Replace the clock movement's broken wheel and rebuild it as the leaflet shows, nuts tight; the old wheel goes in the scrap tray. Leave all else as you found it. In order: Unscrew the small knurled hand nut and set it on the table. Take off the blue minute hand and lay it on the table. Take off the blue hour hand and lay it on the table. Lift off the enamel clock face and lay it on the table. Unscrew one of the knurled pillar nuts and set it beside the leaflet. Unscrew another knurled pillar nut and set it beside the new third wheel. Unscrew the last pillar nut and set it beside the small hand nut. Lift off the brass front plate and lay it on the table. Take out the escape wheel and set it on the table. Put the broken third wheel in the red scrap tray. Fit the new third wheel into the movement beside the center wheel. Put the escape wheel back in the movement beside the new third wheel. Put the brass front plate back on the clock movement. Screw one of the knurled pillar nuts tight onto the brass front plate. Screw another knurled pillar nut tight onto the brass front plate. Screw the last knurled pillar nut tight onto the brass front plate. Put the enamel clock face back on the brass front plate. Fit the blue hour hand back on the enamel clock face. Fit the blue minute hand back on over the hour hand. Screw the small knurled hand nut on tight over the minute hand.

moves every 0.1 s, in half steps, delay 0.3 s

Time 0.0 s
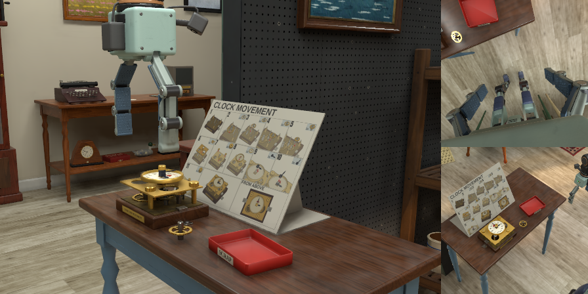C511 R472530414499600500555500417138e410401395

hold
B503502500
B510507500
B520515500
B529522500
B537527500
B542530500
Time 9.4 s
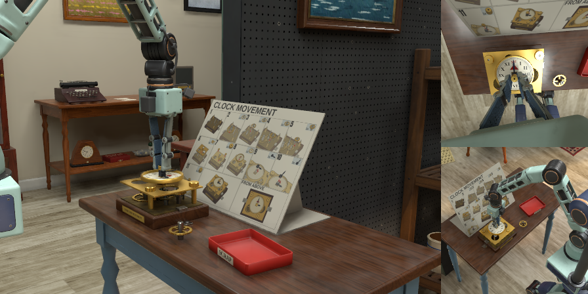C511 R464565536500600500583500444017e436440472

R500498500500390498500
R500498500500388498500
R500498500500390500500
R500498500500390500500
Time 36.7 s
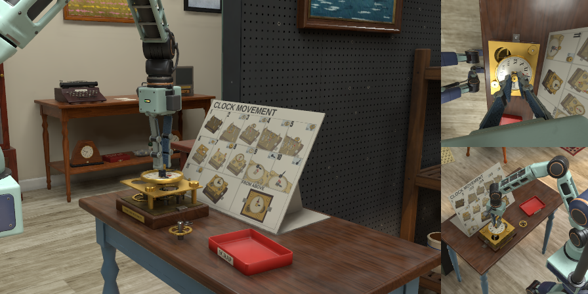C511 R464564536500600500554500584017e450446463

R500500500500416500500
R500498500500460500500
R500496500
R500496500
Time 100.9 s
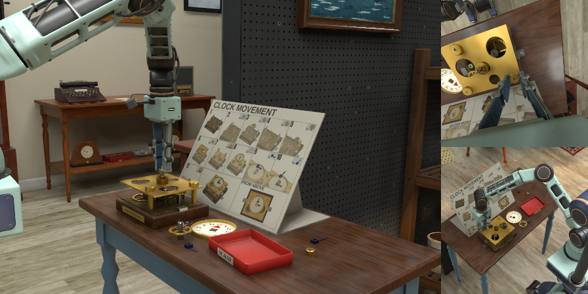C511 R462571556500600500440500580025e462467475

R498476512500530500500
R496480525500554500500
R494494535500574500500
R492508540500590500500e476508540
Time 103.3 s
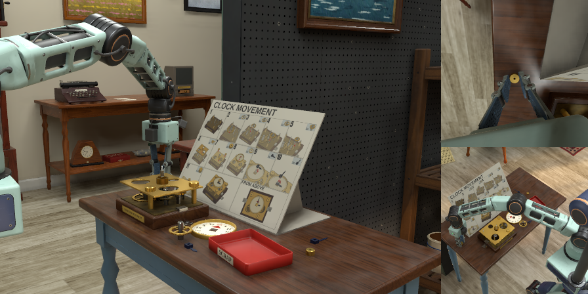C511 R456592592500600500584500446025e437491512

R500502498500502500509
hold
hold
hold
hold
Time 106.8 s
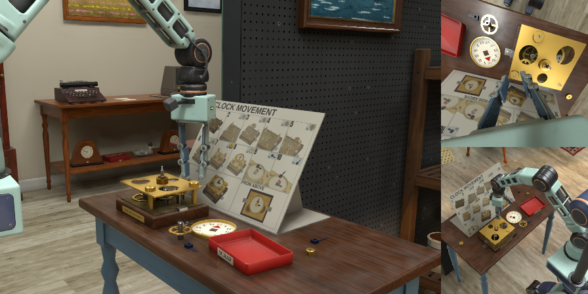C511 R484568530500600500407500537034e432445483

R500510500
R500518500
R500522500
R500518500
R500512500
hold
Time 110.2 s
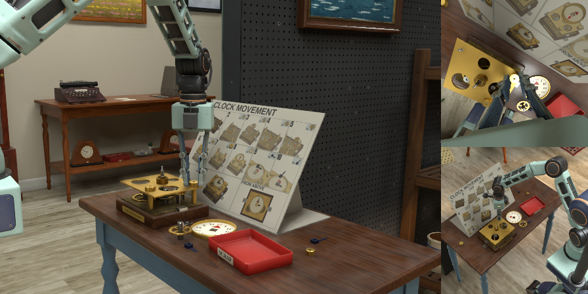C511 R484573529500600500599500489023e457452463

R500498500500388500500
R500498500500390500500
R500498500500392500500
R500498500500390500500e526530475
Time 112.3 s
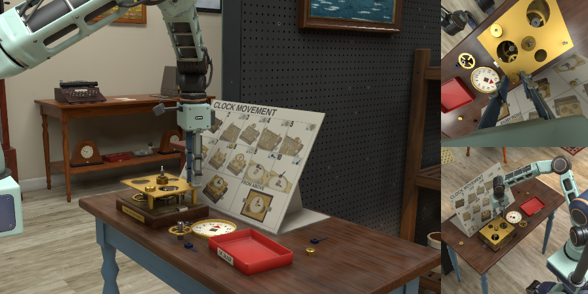C511 R484573530500600500475500597033e469463452

R500500500500610500500
R500498500500610502500e477480520
R500498500500608502500
R500500500500608500500
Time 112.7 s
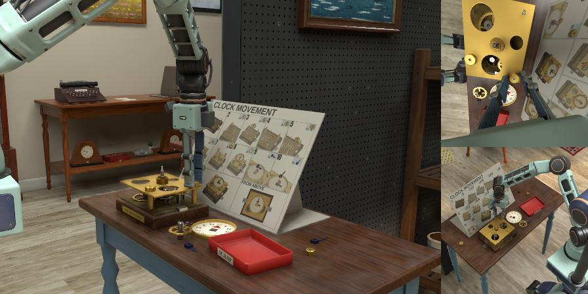C511 R484573530500600500545500589033e464458456

R500500500500610500500
R500500500500612500500
R500500500500608500500e477488520
R500500502500610502500
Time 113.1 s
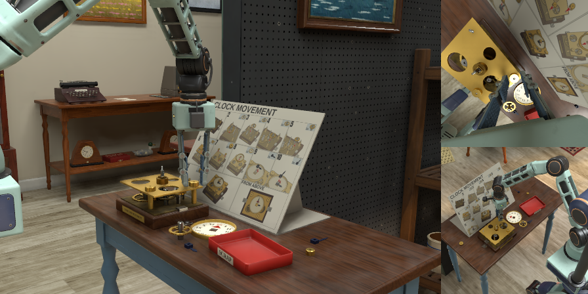C511 R484573530500600500599500515033e458453462

R500500500500608502500
R500500500500612500500
R500500500500608500500
R500500500500610500500
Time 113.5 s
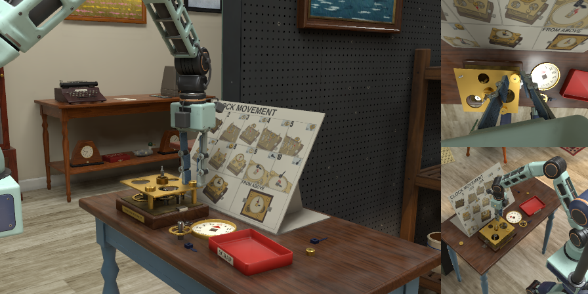C511 R484573530500600500577500436033e453450467

R500500500500610500500
R500500500500612500500
R500498500500608500500e479496518
R500500500500608500500
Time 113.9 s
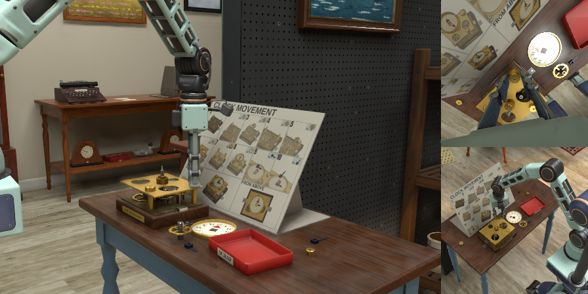C511 R484573530500600500513500401033e447448472

R500500500500610500500
R500500500502608500500
R500500500502608500500
R500500498500610502500
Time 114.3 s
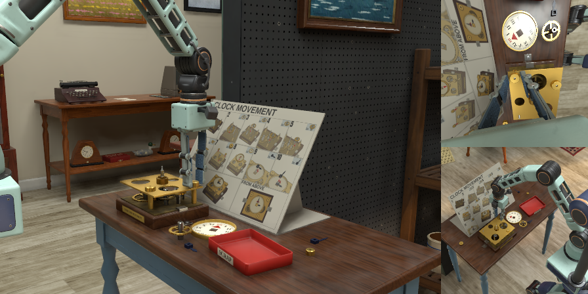C511 R484573530500600500434499425033e441447477

R500500500500600502486
R500500500500564500500
R500502500498522500500
hold
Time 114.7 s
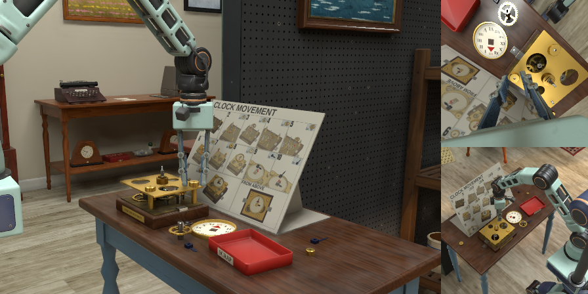C511 R484573530500600501400499509033e435446483

R500500500500492498500
R500500500500452498500e514496486
R500500500500410500500
R500500500500394500500
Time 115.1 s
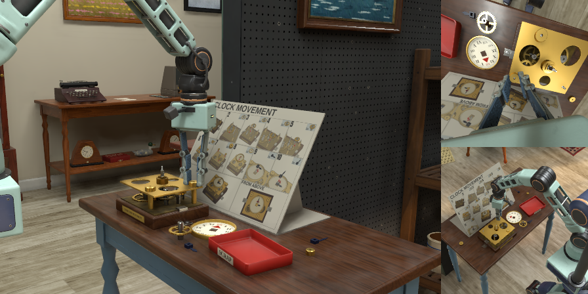C511 R484573530499600500407499537023e433447485

R500500500500390500500
R502500500500392500500
R502500500500392500500
R502500500500390500500
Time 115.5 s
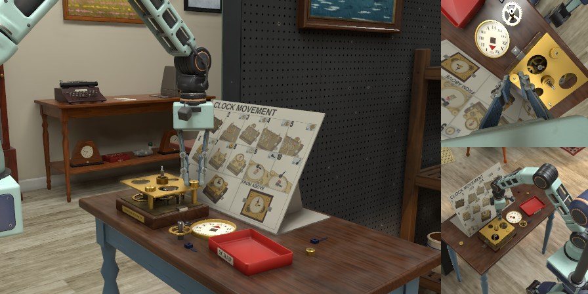C511 R484573530500600500402500481023e437446481

R502500500500392500500e530506473
R502500500500392500500
R502500500500392500500
R502500500500388500500
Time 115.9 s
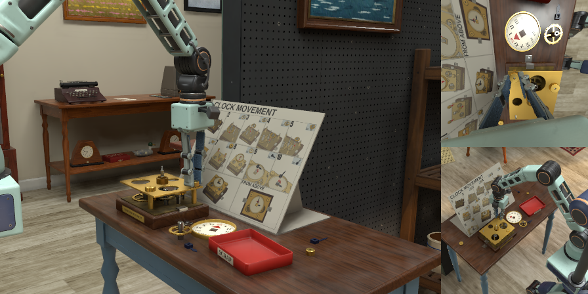C511 R484573530500600500449500414023e442447476

R502500502500390498500
R502500502500390498500e530512475
R502500502500390500500
R502500502500390500500
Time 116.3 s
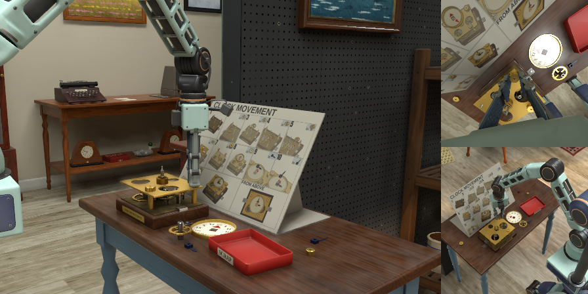C511 R484573529500600500530500405023e448448470

R500500502500390500500
R500500502502390500500
R500500502502390500500
R500500502500390498500e528520473
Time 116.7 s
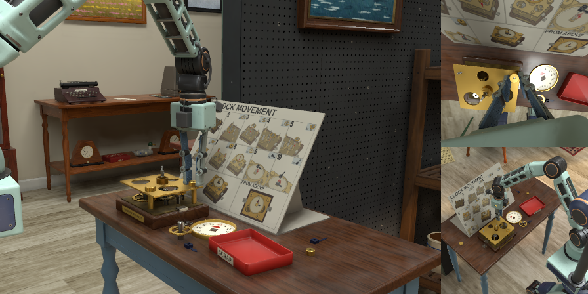C511 R484573529500600499591500459023e455451465

R500500502500390498500
R500500502502390500500
R500500500502390500500
R500500500500390500500
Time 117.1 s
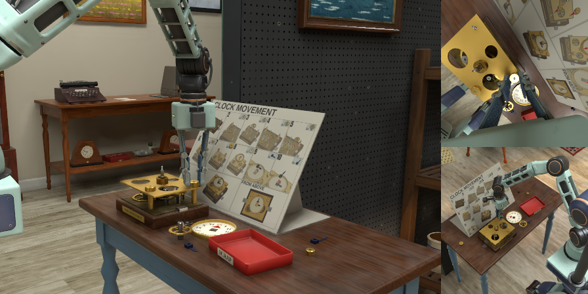C511 R484573529500600499591500541023e461455460

R498500500500390500500
R498500500500390500500e527530477
R498500500500396500500
R500500500500438500500
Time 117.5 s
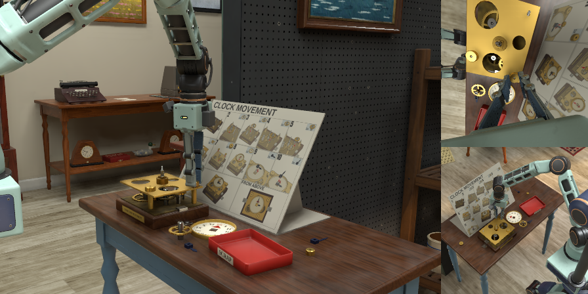C511 R484573529500600500530500596023e466460455

R500500500500478500500
hold
hold
R500500500500502500510
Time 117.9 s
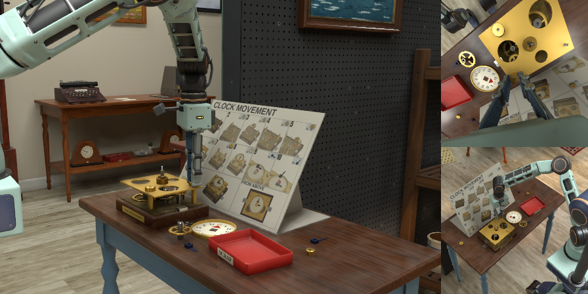C511 R484573530500600500462500593023e470465451

hold
hold
hold
R500500500500508500500
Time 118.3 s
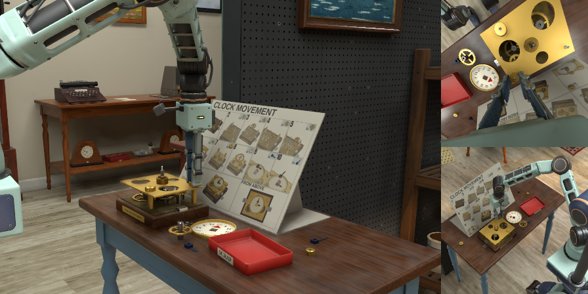C511 R484573530500600500461500592028e470465451

R500500500500546500500
R500500500500588500500
R498500500502606502500e480476513
R498500500502610502500
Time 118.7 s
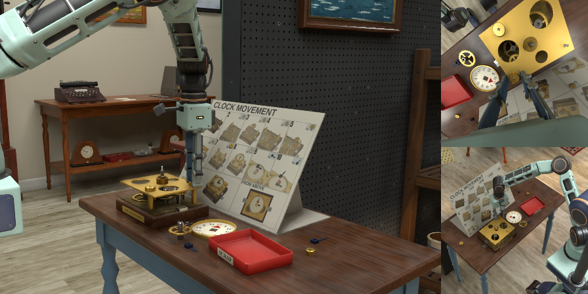C511 R484573530500600500468500595033e470465451

R500500498500612502500
R500500500498612500500
R500500500500610500500e477480522
R500498500500608500500
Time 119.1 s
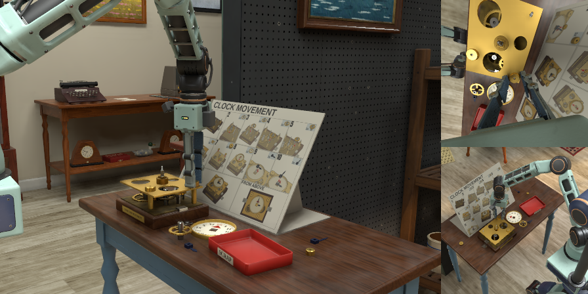C511 R484573530500600501545499589033e466459455

R500500500500610502500
R500500502500610502500
R500500500500608500500
R500498500500610500500
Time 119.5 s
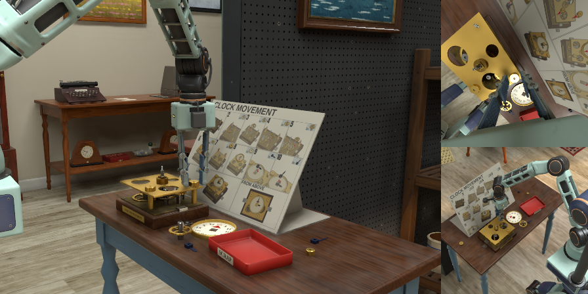C511 R484573529500600500597500524033e460454460

R500500500500610500500
R502500500500610500500e479490520
R500500500500608502500
R500500500500610502500
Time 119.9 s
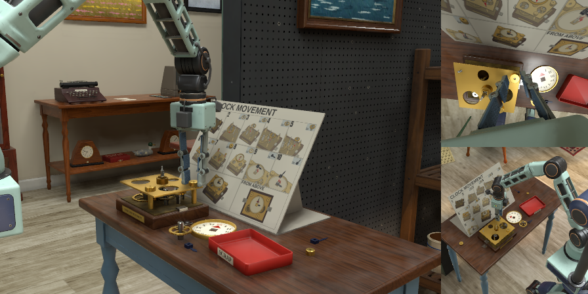C511 R484573530500600500583500444033e454450466

R500500502500612500500
R500500500500610500500
R500500500500608500500
R500500500500608500500
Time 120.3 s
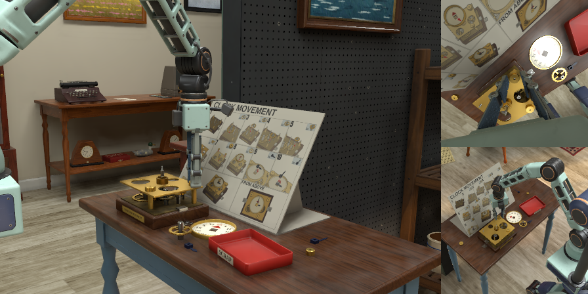C511 R484573530499600500512500401033e449448471

R500500500500610500500
R500500500500608500500e479496518
R500500500500608500500
R500500498500612500500
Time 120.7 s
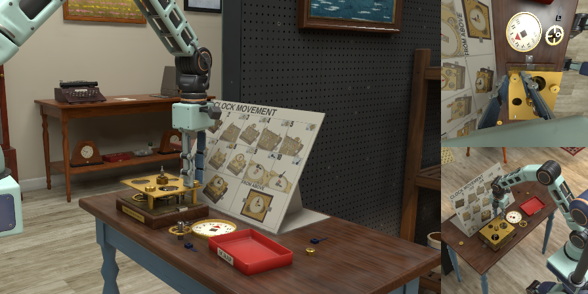C511 R484573530500600500434500425033e442447476

R498500500500612500500
R500500500500602500486
R500500500500564500500
R500500500
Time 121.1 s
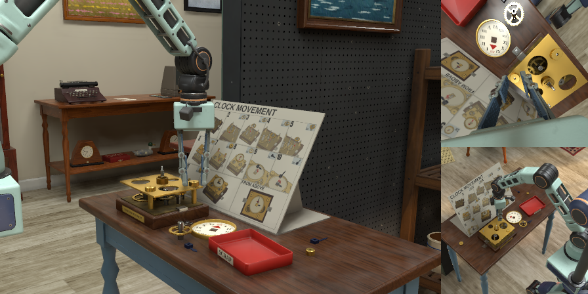C511 R484573530500600500400500499033e437446481

hold
hold
R500500500500500500500
R500500500500492500500
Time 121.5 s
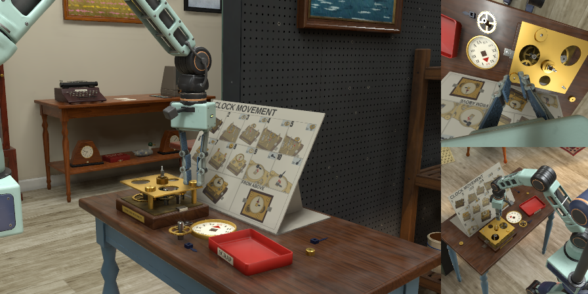C511 R484573530500600500407500537023e433447484

R500500500500452500500
R500500500500412500500
R500500500500394500500
R502500500500390498500e530500471
R502500500500388498500
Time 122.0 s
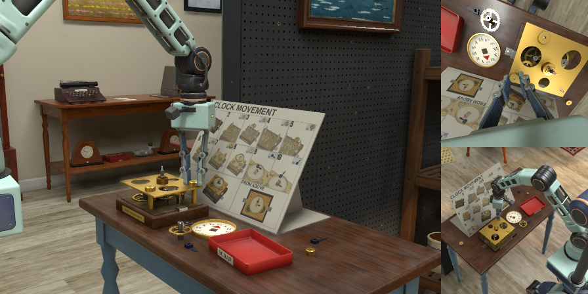C511 R484573530500600500403500522023e434446483

R502500500500390500500
R502500500500392500500
R502500500500392500500
R502500500500390500500
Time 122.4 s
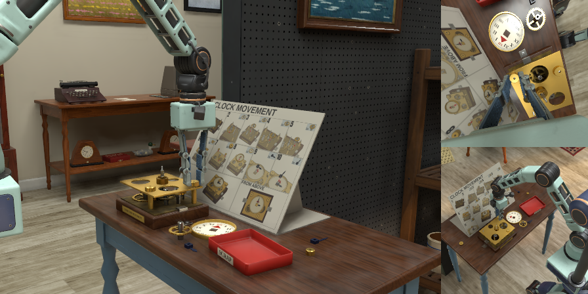C511 R484573530500600499418500442023e440446478

R502500500500390500500
R502500500500390500500e530510473
R502500502500388500500
R502500502500390498500
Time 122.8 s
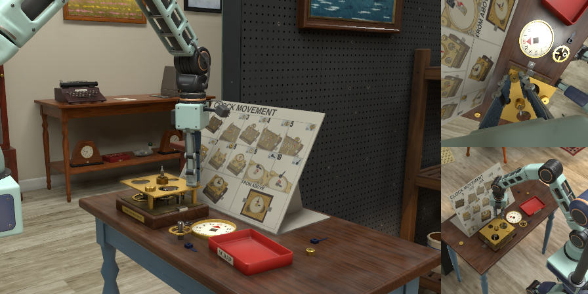C511 R484573530500600500478500402023e445447473

R502500502500392498500
R502500502500390500500
R502500502500390500500e532516472
R502500502500390500500
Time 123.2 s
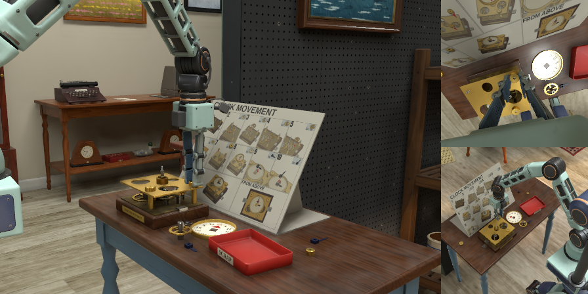C511 R484573529500600499558500419023e451449468

R500500502502390500500
R500500502502392500500
R500500502500390500500
R500500502500390498500e528524473
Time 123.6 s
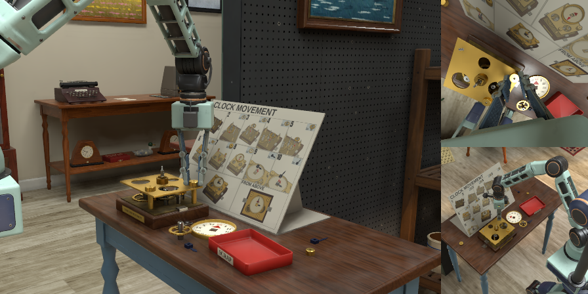C511 R484573529500600499600500501023e458453462

R500500502502392500500
R500500500502390500500
R500500500500390500500
R500500500500390500500
